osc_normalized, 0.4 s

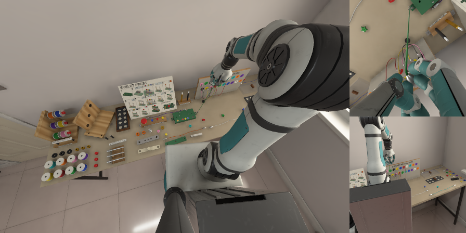R 525 -121 378, 20 0 -98, 98 8 20, 25, tips 0 28 100, 15 -5 146, 11 13 146, -10 13 147, -15 -5 147. Base. Camera 7 181 917, 48 -4 -88, -8 -100 0

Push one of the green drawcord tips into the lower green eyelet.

[0.085, -0.431, -0.069, 0.018, -0.025, 0.083, 0.87, 0.000, 0.000, 0.000, 0.000, 0.000, 0.000, 0.000, 0.000, 0.000, 0.000, 0.000, 0.000, 0.000, 0.000, 0.000, 0.000, 0.000, 0.000]
